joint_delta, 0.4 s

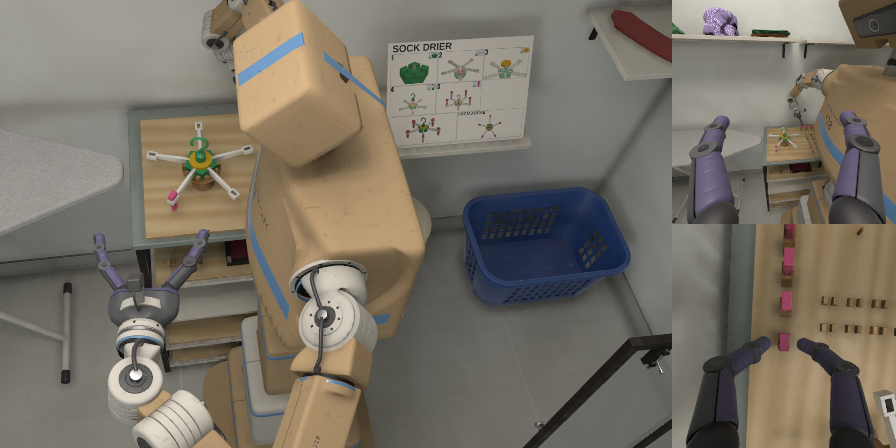R joints 6 80 -69 64 -52 8 -16, -7 -660 105, -41 0 -91, -1 100 0, 30, tips 0 -24 146, 0 23 146. L joints 61 67 -33 127 -28 45 -168, 275 126 672, -12 -99 -7, -99 12 6, 126, tips 0 75 146, 0 -74 147. Torso joints 727. Base. Camera 203 727 1567, -18 -54 -82, -98 19 9

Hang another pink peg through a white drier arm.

R510451493433503502477501t500500500i500500500
